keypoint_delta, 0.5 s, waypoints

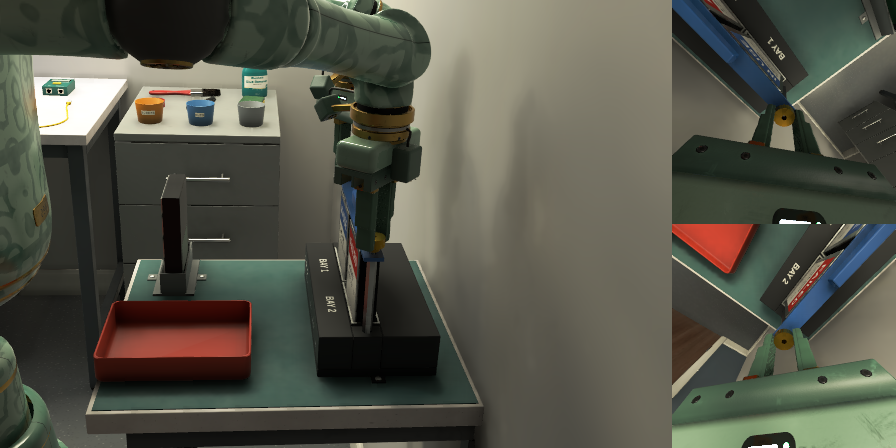R 60 347 793, 0 100 0, 54 0 84, 25. L 38 350 1043, -1 100 1, -68 -1 73, 25. Base. Camera 1356, 2 39 92, 100 -5 0

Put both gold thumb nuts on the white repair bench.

R500495499520501517482501480 L501495502514500477487500524
